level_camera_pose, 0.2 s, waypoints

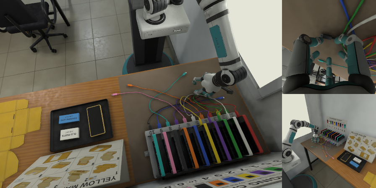R 332 750 359, -12 96 26, -99 -9 -13, 61, tips 0 -39 147, 37 -12 146, 23 31 146, -22 31 146, -37 -12 146. Base. Camera 1599, -2 92 39, 100 2 0
R583687340488596526401491487061t500500500i500500500m500500500r500500500l500500500 B500500500

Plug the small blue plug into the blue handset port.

R583688340488596526401491487061t500501500l500501500
